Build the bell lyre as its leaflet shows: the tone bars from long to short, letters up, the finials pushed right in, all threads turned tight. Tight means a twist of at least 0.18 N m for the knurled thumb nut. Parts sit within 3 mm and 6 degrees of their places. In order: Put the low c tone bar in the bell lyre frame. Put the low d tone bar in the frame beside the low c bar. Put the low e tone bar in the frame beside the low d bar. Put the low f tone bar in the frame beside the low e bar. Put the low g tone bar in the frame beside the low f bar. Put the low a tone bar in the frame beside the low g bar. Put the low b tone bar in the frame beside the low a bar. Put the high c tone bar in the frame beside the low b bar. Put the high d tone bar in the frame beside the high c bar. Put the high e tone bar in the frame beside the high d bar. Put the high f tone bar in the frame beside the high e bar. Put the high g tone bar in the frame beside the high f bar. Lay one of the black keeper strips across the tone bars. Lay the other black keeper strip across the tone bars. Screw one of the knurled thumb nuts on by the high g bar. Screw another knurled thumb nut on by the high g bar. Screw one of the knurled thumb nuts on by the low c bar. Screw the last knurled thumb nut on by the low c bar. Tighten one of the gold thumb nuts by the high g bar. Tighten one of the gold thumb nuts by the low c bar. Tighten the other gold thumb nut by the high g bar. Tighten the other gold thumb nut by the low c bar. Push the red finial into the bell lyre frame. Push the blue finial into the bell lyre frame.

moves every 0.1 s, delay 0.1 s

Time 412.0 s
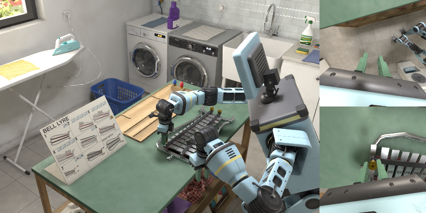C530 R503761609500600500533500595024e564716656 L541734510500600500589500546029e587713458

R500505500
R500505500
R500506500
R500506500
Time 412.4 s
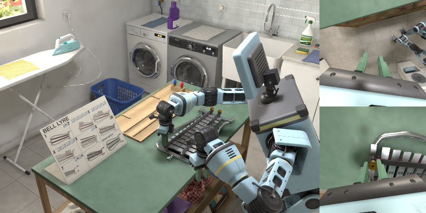C530 R503763609500600500533500595024e564717656 L541734510500600500589500546029e587713458

R500500500
hold
hold
hold
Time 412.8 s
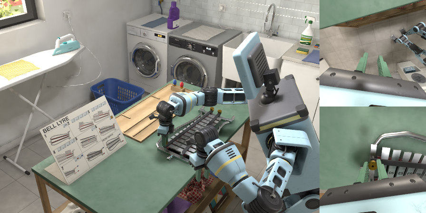C530 R503763609500600500533500595024e564717656 L541734510500600500589500546029e587713458

hold
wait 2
R501501500
hold
hold
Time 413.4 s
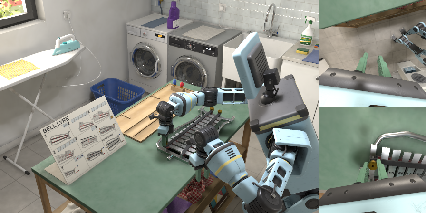C530 R503763609500600500532500595024e564717656 L541734510500600500589500546029e587713458

R501501500
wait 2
R501502499
hold
R501504499
R501505500
R501507500
R501509500
R500499500500500500500
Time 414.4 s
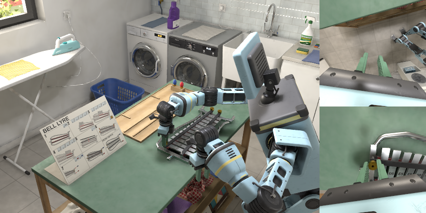C530 R503765610499600500533500595024e564718657 L541734510500600500589500546029e587713458

R501492499500500500500
hold
hold
R500493500
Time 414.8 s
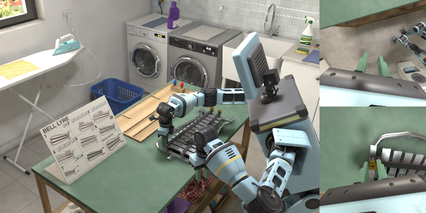C530 R503764609499600500532500595024e564718657 L541733510500600500589500546029e587713458

hold
R500503500
hold
R501502500
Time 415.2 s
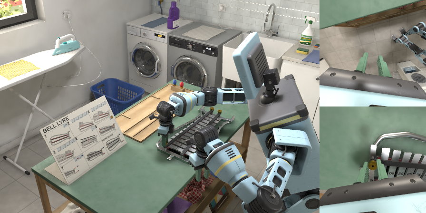C530 R503764609499600500533500595024e564717657 L541734510500600500589500546029e587713458

R501503500
R500503500
R500503500
R500502500
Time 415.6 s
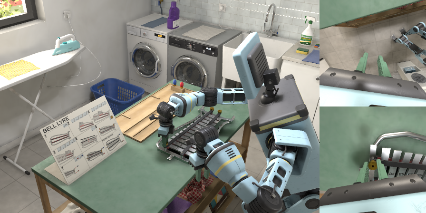C530 R504765609499600500533500595024e564718657 L541734510500600500589500546029e587713458

R500502500
R500502500
R500502500
R500502500
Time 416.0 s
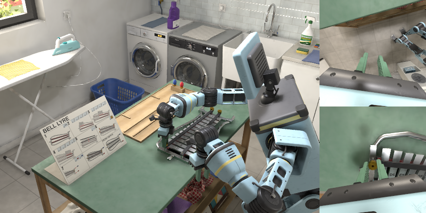C530 R503766609499600500533500595024e564718657 L541734510500600500589500546029e587713458

R501502500
hold
hold
R501503500
R500502500
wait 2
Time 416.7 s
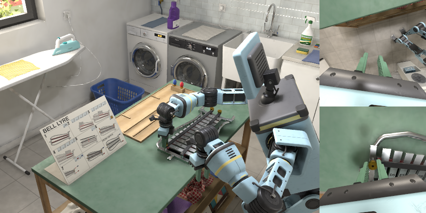C530 R503766609499600500533500595024e564718657 L541734510500600500589500546029e587713458

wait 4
R501503500
hold
R500502499500500499500
R499502499
R499502500
hold
R500502501
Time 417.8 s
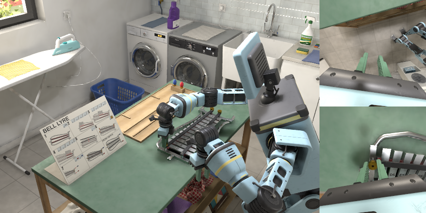C530 R503766609500600500533500595024e564718656 L541733510500600500589500546029e587713458

R499502501
R499503502
R501502502
hold
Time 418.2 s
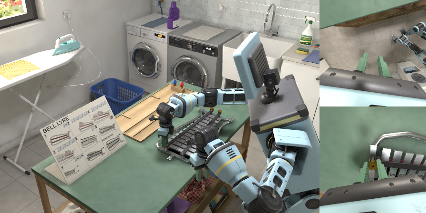C530 R503766609500600500533500595024e564718657 L541734510500600501589500546029e587713458

hold
R502503501
hold
R503502501
R503502500
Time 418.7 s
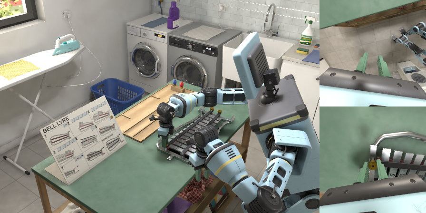C530 R503766609499600500533500595024e564719657 L541734510500600501589500546029e587713458

R502502500
R500503500
R499502499
hold
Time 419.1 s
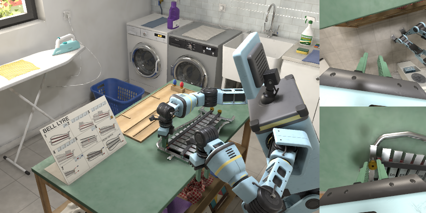C530 R503766609500600500533500595024e564718657 L541733510500600500589500546029e587713458

R498502499
hold
R499502500
hold
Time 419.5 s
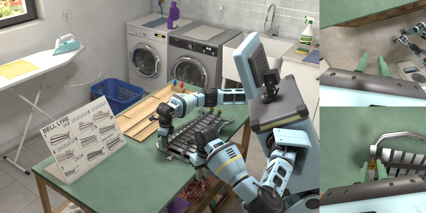C530 R503766609500600500533500595024e564718656 L541733510500600500589500546029e587713458

hold
R498503499
R497502498
hold
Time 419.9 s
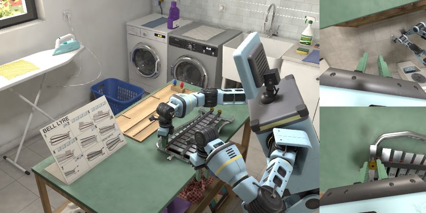C530 R503766609500600500533500594024e564718655 L541733510499600500589500546029e587713458

R499501500500500500500
hold
hold
hold
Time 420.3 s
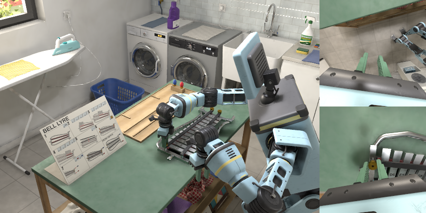C530 R503766609501600500533500594024e564718656 L541733510500600500589500546029e587713458

hold
R499501499500523500500
R499501499500546501500
R499501499501555501500
R499501499501556500500
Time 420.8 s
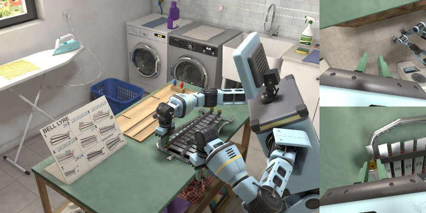C530 R503766609501600500577499564024e564719656 L541733510500600500589500546029e587713458

R499501499500556501500
R499501499501557501500
R498500499501556501500
R498500499501556501500
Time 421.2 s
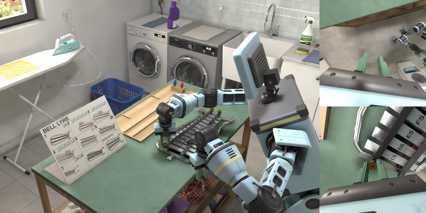C530 R504766609501600500599499487024e564719655 L541733510500600500589500546029e587713458

R498500499500557501500
R498500499500556502500
R498500499501556502500
R497500499501556501500
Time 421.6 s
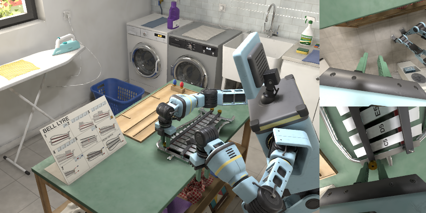C530 R504766609501600500556499417024e564720656 L541733510500600500589500546029e587713458

R497500499501556501500
R497500499501556502500
R497500500501556502500e500506499
R497500500501557501500
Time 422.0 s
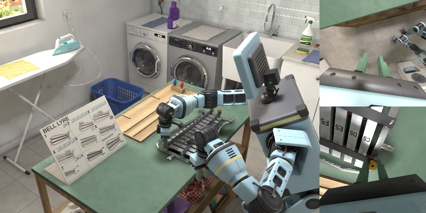C530 R504766609501600500477500403024e564721655 L541733510500600500589500546029e587713458

R497500500501557501500
R497500500501557501500
R498500500502556501500
R498500500502553501500
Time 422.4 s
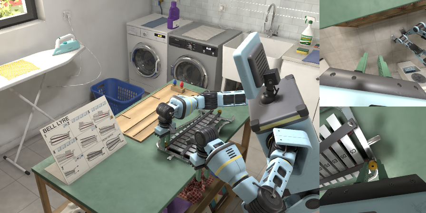C530 R504766609501600499418501443024e564723655 L541733510500600500589500546029e587713458

R498500500501534501500
hold
hold
hold
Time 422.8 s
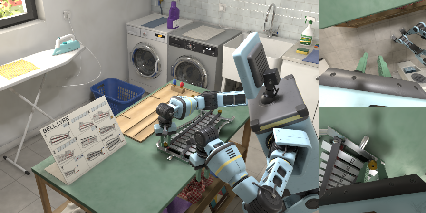C530 R504766609501600500402501480024e564723654 L541733510500600500589500546029e587713458

R500500500500500500500
hold
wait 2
R500500500500500500510
hold
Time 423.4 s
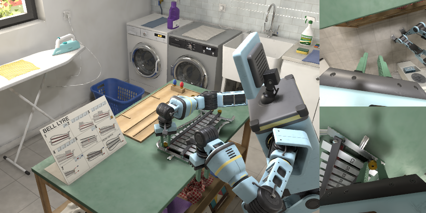C530 R504766609501600500402501480024e564723654 L541734510500600500589500546029e587713458

hold
hold
R499498500
R499492500
R501485506
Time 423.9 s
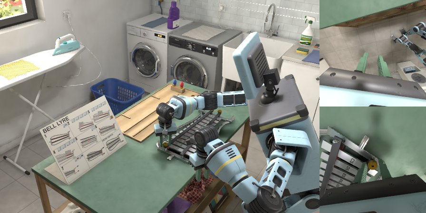C530 R503765609501600500402501480034e564722654 L541734510500600500589500546029e587713458

R506480519500498501500
R510481534500495501500
R514490545500492500500e506494552
R517498549500490499500e511490557
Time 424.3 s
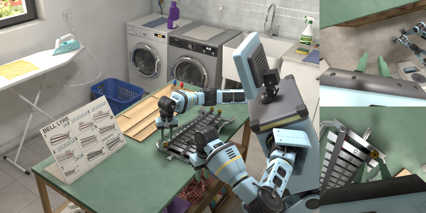C530 R506758617499600500403500476034e564721664 L541734510500600501589500546029e587713458

R518500550500489499500e514495554
R517500551500490499500e518497551
R517500552500490499500e521494548
R517499552499490499500e523494545
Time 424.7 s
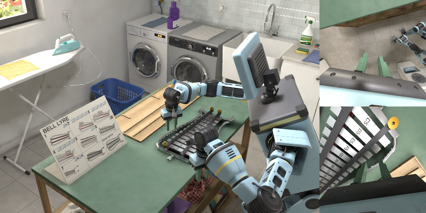C530 R513758639500600501408500462034e570719687 L541734510500600501589500546029e587713458

R518500551499490499500
R518501550500489499500
R517500551500489500500
R517500551500490500500
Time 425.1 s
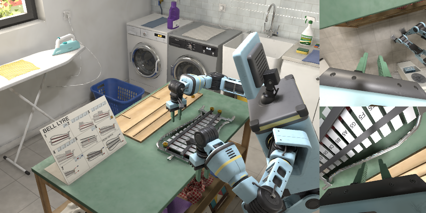C530 R520757661500600500415500448034e581718706 L541734510500600501589500546029e587713458

R517500550500490500500
R517500550500490500500
R517500551500490499500
R518500551500490499500
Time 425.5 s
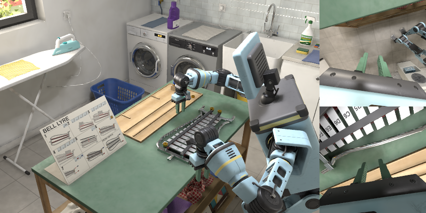C530 R528757683499600500424499435034e594718720 L541734510500600501589500546029e587713458

R518500551500490500500
R518500551500490500500
R517500550500490500500
R517500551500490500500
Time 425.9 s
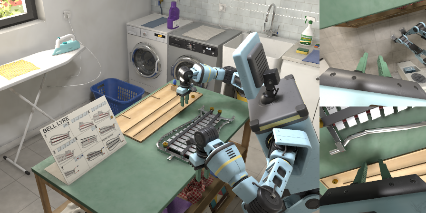C530 R535757706500600500435500424034e607718729 L541733510500600501589500546029e587713458

R517500551500490500500e525496511
R518500551500490500500e522496509
R518500551501490500500e522496508
R518501551501490500500
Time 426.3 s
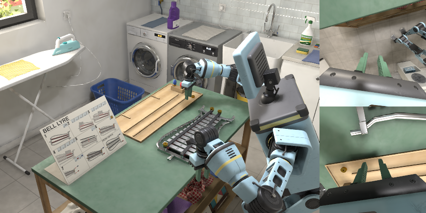C530 R544757730500600500449499414034e620717735 L541733510500600501589500546029e587712458

R517501550500490500500
R516505549500490500500
R516517545500490500500
R513525535500490500500
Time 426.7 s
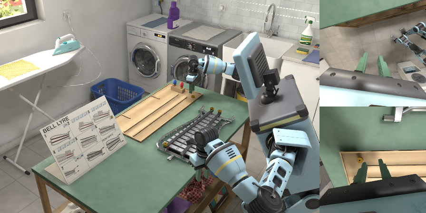C530 R551759752500600500462500407034e625717736 L541733510500600501589500546029e587713458

R508527521501492500500
R503521510501495500500
R501511503
hold
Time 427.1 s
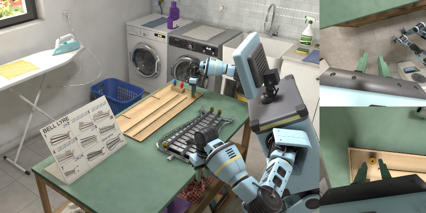C530 R554769760500600500472500404034e627720737 L541734510500600500589500546029e587713458

hold
hold
R499505500e500506500 Le497504500
R499511500
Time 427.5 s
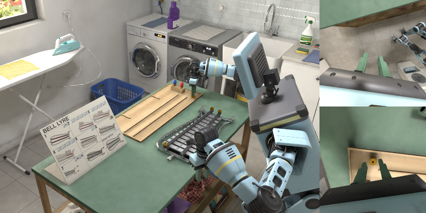C530 R554770760500600500472500404034e627721737 L541733510500600500589500546029e587713458

R499514500
R499512500
R500510500
R500506500
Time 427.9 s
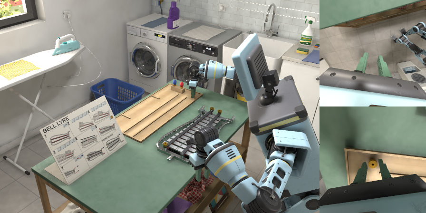C530 R553775760500600500472500404034e626722737 L541733510500600501589500546029e587714459

R500503500
hold
hold
R500500500500500500486
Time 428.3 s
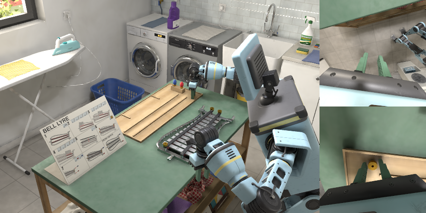C530 R553776760500600500472500404034e626723737 L541734510500600500589500546029e587714459

hold
hold
hold
R500499500
R500493500500500500494
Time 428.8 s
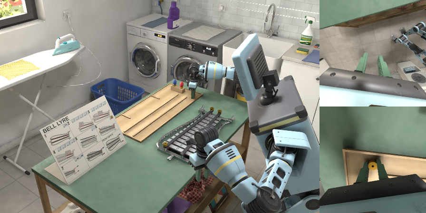C530 R553776760500600500472500404024e626723737 L541734510500600500589500546029e587714459

R500485500500499500500
R500472498500494500500
R498461493500487500500
R495463478500480500500
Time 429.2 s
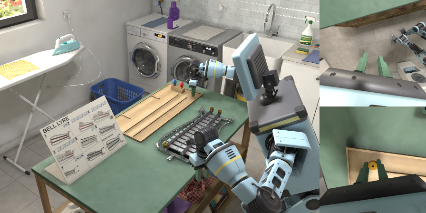C530 R553767760500600500478500402024e626720737 L541734510500600500589500546029e587714459

R492472462500475500500
R491485452499473499500
R490495447499473499500
R490500445499473500500
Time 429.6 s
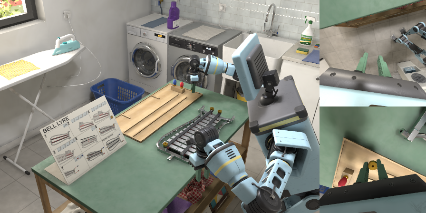C530 R550757743500600501515501401024e625719736 L541734510500600500589500546029e587714459

R490501445499472500500e490500497
R490501445499472500500e483499495
R489500445499473500500e479500493
R489500445499473500500e478499492
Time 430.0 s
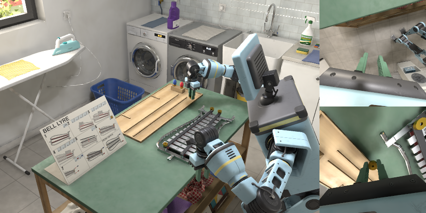C530 R546757722499600501550501413024e621719735 L541733510500600500589500546029e587714459

R489500445500473500500e475500490
R490500445500473500500
R490500445499473499500
R490500445499472499500
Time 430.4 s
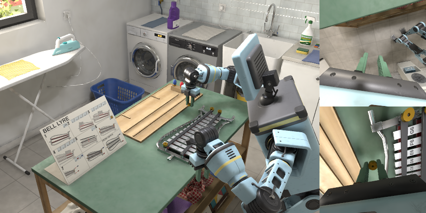C530 R542758695500600501583501445024e606719729 L541734510500600500589500546029e586714459

R489500445499472500500
R489500444500473500500
R490500445500473500500
R490500446499473500500e468497472
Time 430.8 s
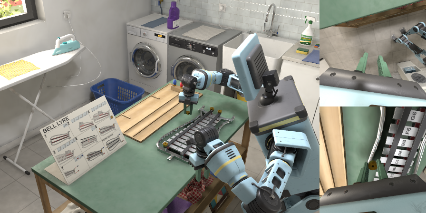C530 R537758671500600501599500484024e592720718 L541733510500600500589500546029e586714459

R490500445499473500500e469496469
R490499445500473500500
R489499445500473501500
R490501445499473500500
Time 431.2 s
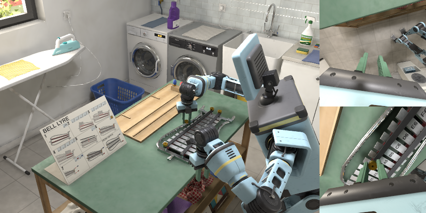C530 R533757647500600501597500525024e578719703 L541733510500600500589500546029e587714459

R490500446499473500500
R490500446500473500500
R490500446500473501500
R490500445499472501500
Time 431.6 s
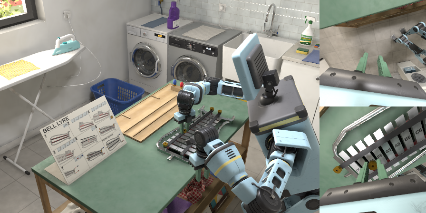C530 R529758623500600501579499562024e568718683 L541734510500600500589500546029e587714459

R490500446499473500500
R490501449500473500500
R492502456500473501500
R495506471500478501500
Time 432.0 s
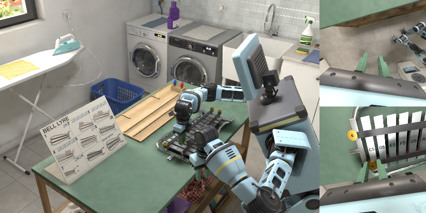C530 R525758600500600501547499588024e564717662 L541734510500600500589500546029e587714459

R497508486499484500500
R498506495499491500500
hold
hold
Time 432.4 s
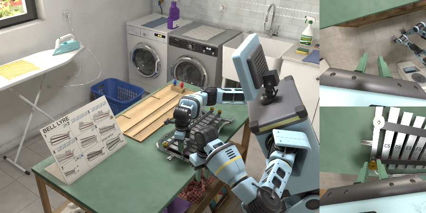C530 R524760594500600500528500596024e564717659 L541734510500600500589500546029e587714459

hold
R501500501
R503501500
R504502499
R505502499
